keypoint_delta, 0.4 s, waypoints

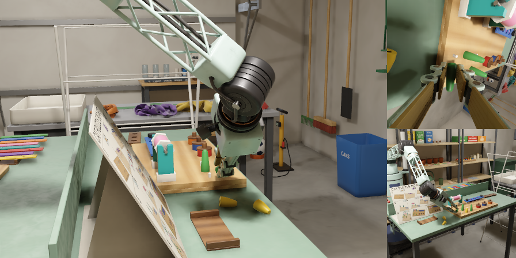R 67 324 1106, -9 67 74, -16 -74 65, 21. Base. Camera 396, 0 20 98, 100 2 0

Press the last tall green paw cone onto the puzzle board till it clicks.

R511496514503479521489516484 B500500500
